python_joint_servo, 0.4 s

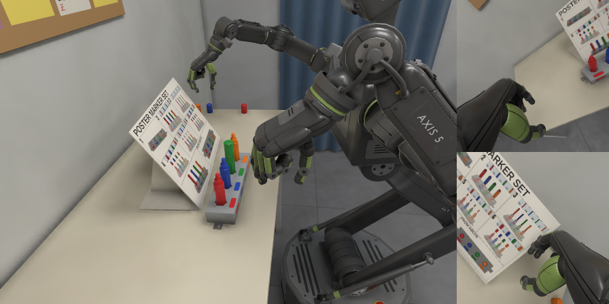R joints 111 59 -89 101 85 -74 32, 524 -261 215, 1 0 -100, 98 21 1, 43, tips 15 18 124, 24 75 125, 6 76 125, -10 40 66, -21 39 59. L joints 130 88 -79 108 98 -102 17, 340 430 301, 0 0 -100, -100 9 0, 27, tips 15 -17 125, 15 -75 125, 6 -44 74, -10 -41 66, -21 -39 59. Torso joints 278. Base. Camera 399 817 599, 5 -85 -53, -100 0 -8
right.servo_j([1.938, 1.027, -1.550, 1.760, 1.486, -1.299, 0.559])
right.gripper.move(0.043)
right.move_thumb(0.015, 0.018, 0.124)
right.move_index(0.024, 0.075, 0.125)
right.move_middle(0.006, 0.076, 0.125)
right.move_ring(-0.010, 0.040, 0.066)
right.move_little(-0.021, 0.039, 0.059)
left.servo_j([2.264, 1.540, -1.375, 1.891, 1.704, -1.787, 0.305])
left.gripper.move(0.027)
left.move_thumb(0.015, -0.017, 0.125)
left.move_index(0.015, -0.075, 0.125)
left.move_middle(0.006, -0.044, 0.074)
left.move_ring(-0.010, -0.041, 0.066)
left.move_little(-0.021, -0.039, 0.059)
torso.move(0.278)
base.move(0.000, 0.000, 0.000)

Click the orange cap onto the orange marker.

right.servo_j([1.951, 1.100, -1.649, 1.632, 1.368, -1.286, 0.649])
right.move_index(0.024, 0.076, 0.125)
right.move_middle(0.006, 0.077, 0.125)
right.move_little(-0.021, 0.039, 0.060)
left.servo_j([2.265, 1.538, -1.374, 1.888, 1.704, -1.789, 0.306])
left.move_index(0.015, -0.076, 0.125)
left.move_ring(-0.010, -0.041, 0.065)
torso.move(0.277)
